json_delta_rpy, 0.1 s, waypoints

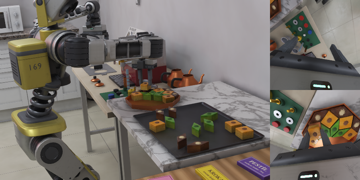R 465 47 72, 0 0 -100, 56 -83 0, 36. L 340 301 221, 0 0 -100, -59 81 0, 110. Base. Camera -363 -1350 528, 46 84 -29, 86 -50 -7

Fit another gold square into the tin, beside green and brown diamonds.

{"right": {"position": {"x": -0.6, "y": -0.4, "z": -6.0}, "rotation": {"roll": 0.2, "pitch": -0.1, "yaw": 0.2}, "grip": 0.31}, "left": {"position": {"x": -0.1, "y": 0.2, "z": 0.0}, "rotation": {"roll": 0.1, "pitch": 0.2, "yaw": -0.9}}}
